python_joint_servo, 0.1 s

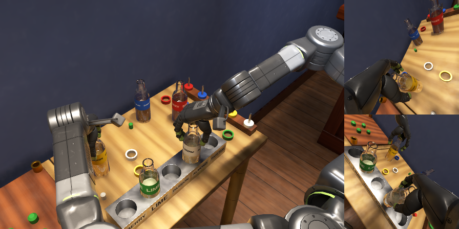R joints 102 3 -90 99 -116 74 -111, 422 153 131, 0 0 -100, 84 54 0, 44, tips 16 16 124, 23 76 126, 6 75 126, -10 43 56, -22 42 51. L joints 100 65 -92 82 99 -58 -13, 563 387 120, -1 0 -100, -89 46 1, 67, tips 15 -6 124, 24 -88 126, 6 -88 126, -10 -40 66, -21 -40 59. Torso joints 263. Base. Camera -27 530 775, 60 -41 -69, -56 -83 0
right.servo_j([1.779, 0.057, -1.567, 1.737, -2.023, 1.288, -1.941])
right.gripper.move(0.044)
right.move_thumb(0.016, 0.016, 0.124)
right.move_index(0.023, 0.076, 0.126)
right.move_middle(0.006, 0.075, 0.126)
right.move_ring(-0.010, 0.043, 0.056)
right.move_little(-0.022, 0.042, 0.051)
left.servo_j([1.742, 1.143, -1.606, 1.435, 1.734, -1.012, -0.218])
left.gripper.move(0.067)
left.move_thumb(0.015, -0.006, 0.124)
left.move_index(0.024, -0.088, 0.126)
left.move_middle(0.006, -0.088, 0.126)
left.move_ring(-0.010, -0.040, 0.066)
left.move_little(-0.021, -0.040, 0.059)
torso.move(0.263)
base.move(0.000, 0.000, 0.000)

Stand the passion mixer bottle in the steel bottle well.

right.servo_j([1.773, 0.056, -1.573, 1.737, -2.032, 1.284, -1.938])
right.gripper.move(0.029)
right.move_thumb(0.017, 0.040, 0.119)
right.move_index(0.021, 0.062, 0.123)
right.move_middle(0.006, 0.064, 0.123)
right.move_ring(-0.010, 0.042, 0.056)
right.move_little(-0.021, 0.041, 0.052)
left.servo_j([1.773, 1.143, -1.665, 1.438, 1.753, -0.982, -0.222])
left.move_thumb(0.015, -0.005, 0.124)
left.move_index(0.024, -0.088, 0.125)
left.move_middle(0.006, -0.087, 0.125)
